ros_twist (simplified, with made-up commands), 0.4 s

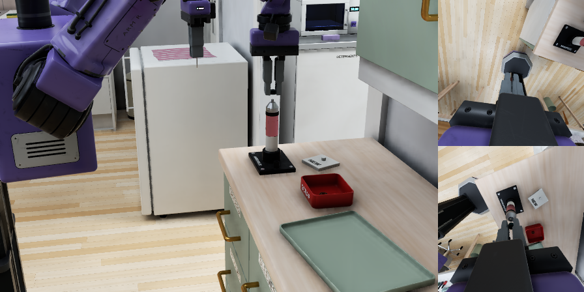R 507 -73 174, 0 0 -100, 96 -27 0, 12. L 403 158 217, 0 0 -100, 0 -100 0, 5. Base. Camera 90 -1077 467, 26 89 -36, 96 -29 -2

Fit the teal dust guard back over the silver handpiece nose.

right_twist: {linear: {x: 0.001, y: 0.001, z: -0.018}, angular: {x: 0.00, y: 0.00, z: 0.00}}
right_gripper: {position: 0.000}
left_twist: {linear: {x: 0.000, y: 0.000, z: 0.000}, angular: {x: 0.00, y: 0.00, z: 0.00}}
left_gripper: {position: 0.000}
cmd_vel: {linear: {x: 0.000, y: 0.000}, angular: {z: 0.000}}
